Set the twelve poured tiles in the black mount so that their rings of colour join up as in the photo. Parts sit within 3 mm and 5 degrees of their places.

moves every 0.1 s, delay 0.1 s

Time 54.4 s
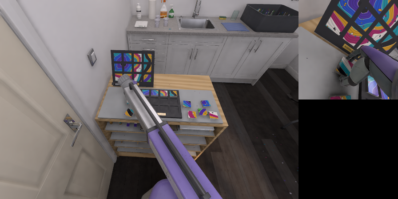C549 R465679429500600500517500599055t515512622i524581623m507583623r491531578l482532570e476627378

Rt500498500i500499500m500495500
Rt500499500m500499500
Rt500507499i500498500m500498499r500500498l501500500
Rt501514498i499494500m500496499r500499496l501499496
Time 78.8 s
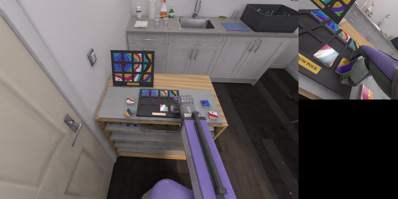C549 R546677385500600500506500600051t516513622i524580623m506580623r493528565l483531557e549625332

Rt500499500i500501500m500501500r500500499l501500500
Rt500498500i500501500m500501500l501500500
Rt500494500i500505500m500505500r500500501l500500501
Rt499493500i500505500m500505500r499501505l500500506
R501500498r499501505l500499507
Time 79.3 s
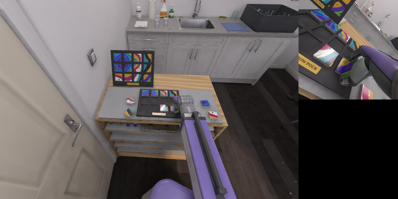C549 R546677385500600500506500600055t516512622i524582623m506582623r493528565l483531556e549625332

Rt499495500r499503507l499501507
R501497499r500502507l500501505
R500493499t499498500r500502507
R500487499t500501500l500500505
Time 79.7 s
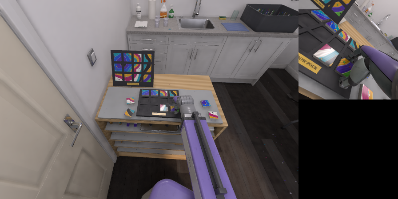C549 R546676385500600500506500600065t515506622i524586623m506586623r492531573l482531564e549625331

R500483499t500503500l500501506
R504483501500501500500
R509488503l500501502
R520493508500503500500
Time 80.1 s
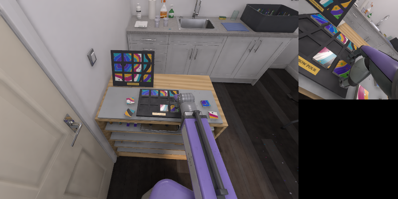C549 R546671385500600500506500600063t515508622i524586623m506586623r492532578l482532570e549620331

R533497515500504500500
R542499520500506500500
R544501520500506500500
R538503517500505500500
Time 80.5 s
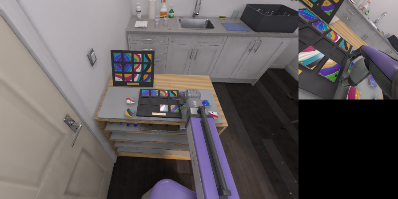C549 R557670390500600500511500599062t515508622i524586623m506586623r492532578l482532570e557619337

R529505512501504500500
R520506508
R511506504501502499500
R505506501500501499500
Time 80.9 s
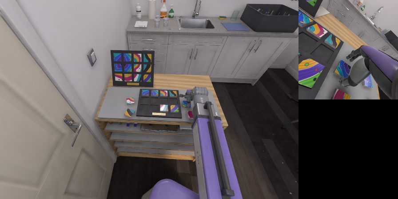C549 R569672395499600500516500599062t515508622i524586623m506586623r492532578l482532570e565621342

R502504499
R501502499
hold
hold
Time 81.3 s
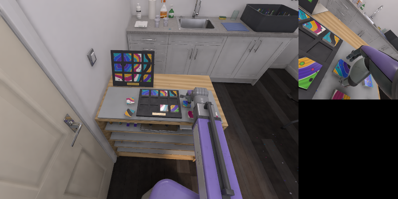C549 R570674396500600500517500598062t515508622i524586623m506586623r492532578l482532570e566622343

R500499499
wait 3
R501504499
R501508499
R501511499
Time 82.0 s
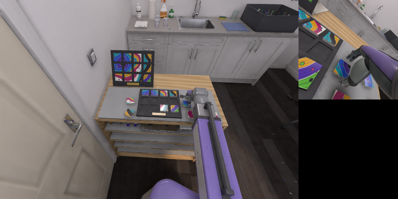C549 R570674396500600500517500598062t515508622i524586623m506586623r492532578l482532570e565623343

R500510499
R500508499
R501505499
hold
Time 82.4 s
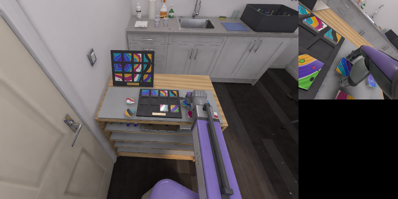C549 R570679396500600500517500598062t515508622i524586623m506586623r492532578l482532570e565626343

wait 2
Rt500501500i500498500m500498500
Rt500504500i500494500m500495500
hold
Rt500504500i500495500m500495500
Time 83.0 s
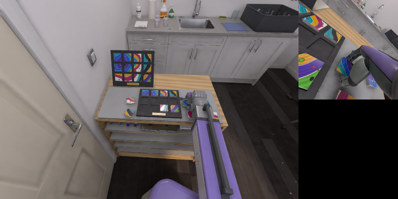C549 R570679396500600500517500598059t515510622i524584623m506584623r492532578l482532570e566627343

Rt500503500i500495500m500495500
Ri500495500m500495500
Rt500501500i500499500m500499500
Rt501508499i500497500m500497499r500499497l500500499
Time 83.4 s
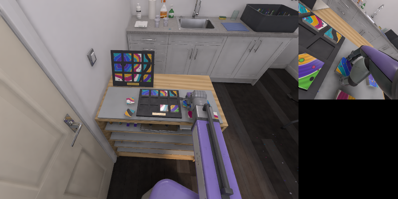C549 R570679396500600500517500598052t515512622i524579623m506580623r492532578l482532570e566627343

Rt501514498i499494500m500494499r500499496l501499496
Rt501515497i499493499m500493498r500499496
R500498499t501515497i499490499m500490498r500499496l502499496
R500493499r500499496l502500496
R500486499r500499496l501500496
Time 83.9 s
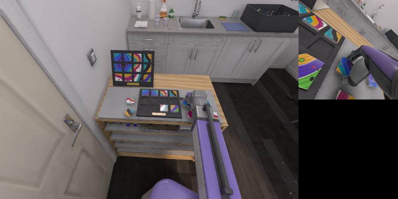C549 R570679396500600500517500598050t515514622i524579623m506579623r492530574l483531565e566627343

R501481499r500499496l501499496
R500479499r500499496l500499496
R496482500500496500500r500499496
R489488501500490500500r500499496
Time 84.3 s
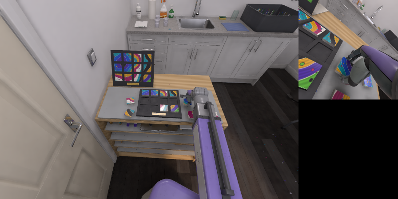C549 R570672396500600500517500599050t515514622i524579623m506579623r492529569l484530560e565622343

R476494503500479500500t500515497r500499496l500501499
R464497504500470501500
R456498505500464501500
R454499505500462501500r500500497l501501499
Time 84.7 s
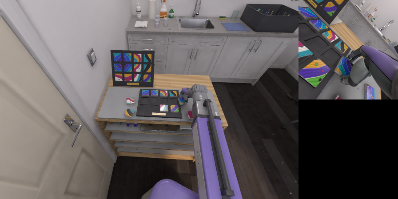C549 R560670398500600500487500599050t515514622i524579623m506579623r492528566l483531558e564620345

R453499505500461501500
R454499505500461501500
R453499506500461501500
R453499506500462501500
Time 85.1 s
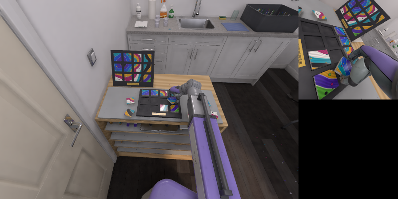C549 R541670400501600500440501580050t515514622i524579623m506579623r492528564l483531556e560619353

R454499506500462501500
R454499505500462501500
R457499505500464501500
R461500504500468501500
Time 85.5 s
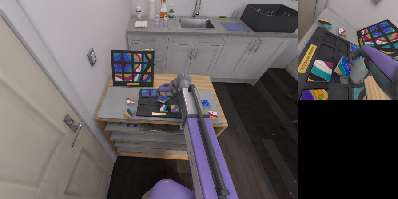C549 R523670402501600501408501540050t515514622i524579623m506579623r492528564l483531556e551619367

R470502503499475501500
R478503502499481501500
R487503501500489501500
R493503500500494501500
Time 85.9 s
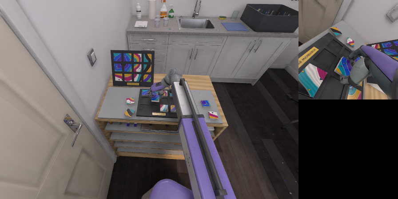C549 R512671404500600500400500509050t515514622i524579623m506579623r492528564l483531556e543620379

R498503499
hold
hold
R500499499
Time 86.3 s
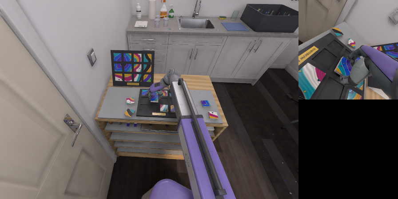C549 R511672404500600500400500506050t515514622i524579623m506579623r492528564l483531556e541622381

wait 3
R501503500
R501506501
R501509501
R501508499
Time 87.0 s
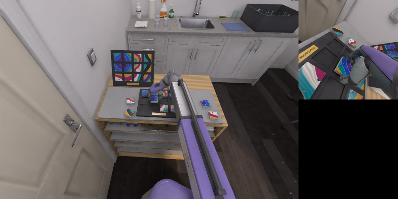C549 R511674405500600500400500506050t515514622i524579623m506579623r492528564l483531556e541623381

R500506499
R500502499
R500500499
hold
hold
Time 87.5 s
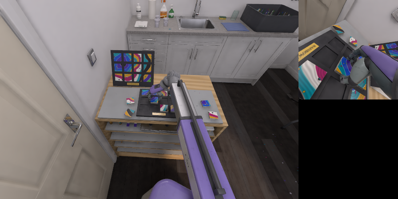C549 R511677405500600500400500506050t515514622i524579623m506579623r492528564l483531556e541625381

R501500499t500508499i500495500m500495499
Rt501500500i500501500m500499500r500499500
Rt500499500m500501500r500499500
Rr500501500
Rt500498500i499500500m500501500r500501500
Rt500498500i500501500
Rt500494500i500505500m500505500l500500501
Rt500493500i500506500m500506500r499500504l499500502
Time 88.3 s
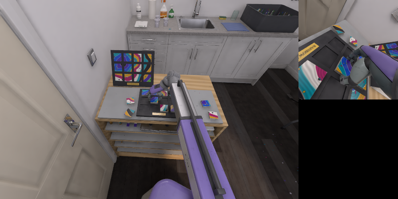C549 R511677405500600500400500506053t515513622i523582623m506582623r493528565l484531556e541625381

Rt500493500i500504500r499502509l499500509
Rt500495500i500501500m500501500l499500510
R501497499r499502508l499501507
R501491499t500499500r500501503l500501504
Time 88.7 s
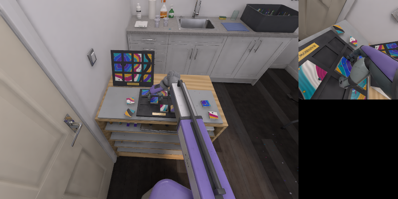C549 R511677405500600500400500506065t515506622i524587623m506587623r492530573l482531564e541625381

R501486499t500503500r500501503
R501482499l500501504
R505484499
R512488498l500500502
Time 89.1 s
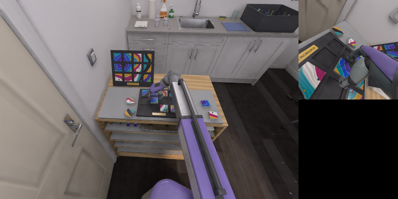C549 R511673405500600500400500506063t515508622i524586623m506587623r492531577l482532568e541622381

R529493497500499500500l500500501
R550496495500498500500
R566498494500497500500
R573499493500496500500
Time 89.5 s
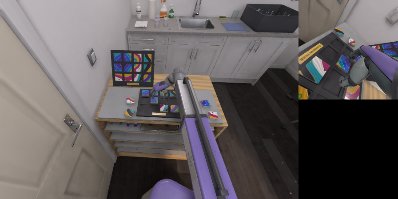C549 R522670404500600500400500505062t515509622i524586623m506587623r492531578l482532570e550619381

R574500493500496499500
R575500493500496499500
R575499493500496499500
R574499493499496499500
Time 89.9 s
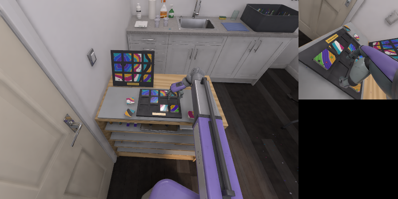C549 R550670401499600501400499500062t515509622i524586623m506587623r492531578l482532570e574619380

R574499493499496499500
R575500494500496499500
R572500494500496500500
R566501494
